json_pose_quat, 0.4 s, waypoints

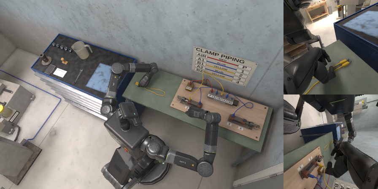R 424 -261 217, 50 35 -79, -57 82 0, 12, tips 17 28 106, 18 66 108, 7 43 74, -10 41 66, -22 39 59. L 432 288 31, -4 36 -93, 100 9 0, 7, tips 17 -31 106, 18 -63 108, 6 -44 74, -10 -40 66, -22 -39 60. Base. Camera -91 -534 1594, 25 42 -87, 66 -73 -16
{"right": {"position": [0.424, -0.261, 0.217], "rotation": [0.309, -0.285, 0.902, 0.098], "gripper": 0.012, "thumb": [0.017, 0.028, 0.106], "index": [0.018, 0.066, 0.108], "middle": [0.007, 0.043, 0.074], "ring": [-0.010, 0.041, 0.066], "little": [-0.022, 0.039, 0.059]}, "left": {"position": [0.432, 0.288, 0.031], "rotation": [0.138, -0.664, -0.725, -0.123], "gripper": 0.007, "thumb": [0.017, -0.031, 0.106], "index": [0.018, -0.063, 0.108], "middle": [0.006, -0.044, 0.074], "ring": [-0.010, -0.040, 0.066], "little": [-0.022, -0.039, 0.060]}, "base": [0.000, 0.000, 0.000]}

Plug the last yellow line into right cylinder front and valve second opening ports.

{"right": {"rotation": [0.309, -0.284, 0.902, 0.099], "little": [-0.021, 0.039, 0.059]}, "left": {"position": [0.438, 0.293, 0.024], "rotation": [0.117, -0.653, -0.734, -0.144], "thumb": [0.018, -0.031, 0.106], "index": [0.017, -0.063, 0.108], "little": [-0.021, -0.039, 0.060]}, "base": [0.000, 0.000, -0.001]}
